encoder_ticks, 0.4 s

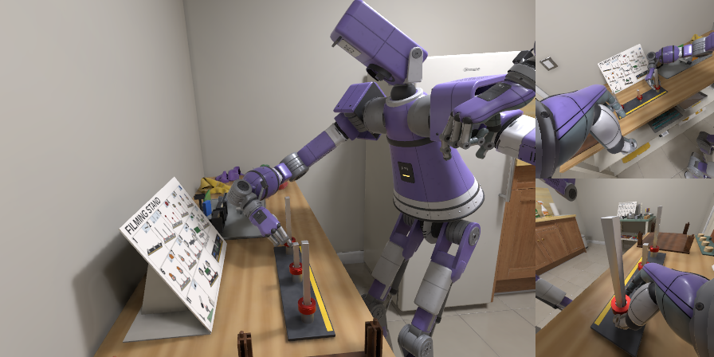R joints 68 32 -47 69 100 -90 -43, 438 -113 854, -57 14 -81, 22 97 1, 23, tips 15 21 124, 15 73 125, 6 44 74, -10 40 66. L joints 17 66 60 135 117 -105 19, 259 294 1163, -13 -22 -97, -86 50 0, 29, tips 15 -16 124, 15 -78 125, 7 -43 74, -10 -40 66. Torso joints 451. Base. Camera 858 626 1283, -43 -87 -25, -89 46 -6
2816,2408,1513,2836,3187,1026,1564,23,15,21,124,15,73,125,6,44,74,-10,40,66,2247,2793,2729,3584,3380,857,2261,29,15,-16,124,15,-78,125,7,-43,74,-10,-40,66,451,0,0,2048

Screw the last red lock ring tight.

2834,2390,1502,2808,3181,996,1535,4,17,42,119,18,51,119,7,44,70,-10,40,61,2247,2792,2729,3583,3380,857,2260,29,14,-15,124,15,-78,125,7,-43,74,-10,-40,65,451,0,0,2048
